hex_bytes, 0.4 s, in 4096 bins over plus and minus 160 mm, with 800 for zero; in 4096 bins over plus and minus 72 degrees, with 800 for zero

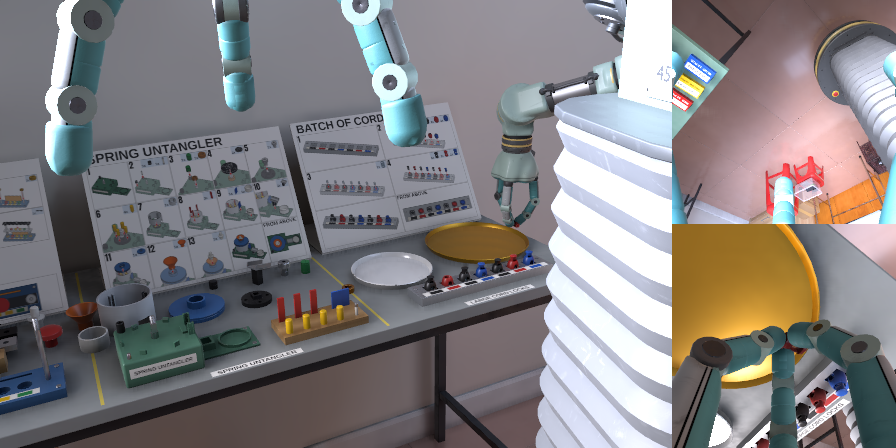R 349 482 1297, -1 100 2, 45 2 -89, 5, tips 0 -7 146, 11 6 146, -11 5 146. L -49 56 317, 0 100 0, -15 0 99, 142, tips 0 82 147, 71 -41 147, -71 -41 147. Base. Camera 553, -2 34 94, 100 5 0

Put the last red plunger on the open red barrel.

6527C87F495480D811FFF800800800800800800800800800800800800800800800000800800800800800800800800800800800800
